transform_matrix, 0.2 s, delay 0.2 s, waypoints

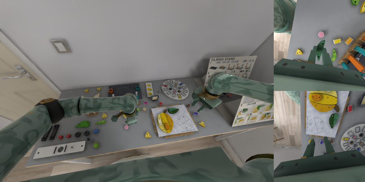R 334 -399 192, 0 -1 -100, 93 36 -1, 32. L 344 -3 101, 0 0 -100, 98 18 0, 19. Base. Head -8 50. Camera 113 -11 667, 64 -9 -77, -14 -99 0
right matrix: -0.360 0.933 -0.003 0.334 0.933 0.360 -0.008 -0.399 -0.007 -0.006 -1.000 0.192; gripper: 0.032
left matrix: -0.183 0.983 -0.003 0.344 0.983 0.183 0.004 -0.003 0.005 -0.002 -1.000 0.101; gripper: 0.019
base: 0.000 0.000 0.000
head: -0.141 0.874

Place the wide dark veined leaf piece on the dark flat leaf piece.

right matrix: -0.360 0.933 -0.003 0.334 0.933 0.360 -0.008 -0.398 -0.007 -0.006 -1.000 0.191
left matrix: -0.188 0.982 -0.002 0.347 0.982 0.188 0.002 -0.003 0.002 -0.001 -1.000 0.103; gripper: 0.008
base: 0.000 0.000 -0.001
head: -0.144 0.875
